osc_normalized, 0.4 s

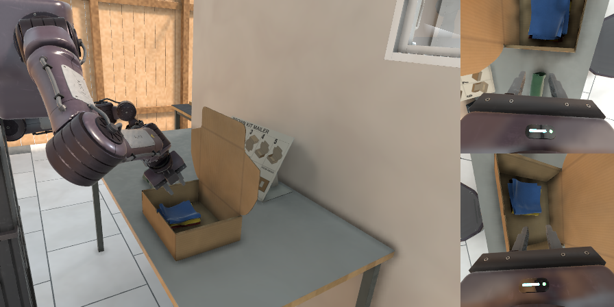R 379 -127 1000, 47 37 -80, 85 4 52, 36. L 384 147 988, 39 -15 -91, -92 -3 -39, 48. Base. Camera 54 -1011 1461, 47 81 -34, 87 -48 6

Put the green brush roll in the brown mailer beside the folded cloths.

[0.004, -0.017, 0.004, 0.000, 0.000, 0.000, 0.35, -0.001, 0.012, -0.011, -0.008, 0.016, -0.011, 0.12, 0.000, 0.000, 0.000]
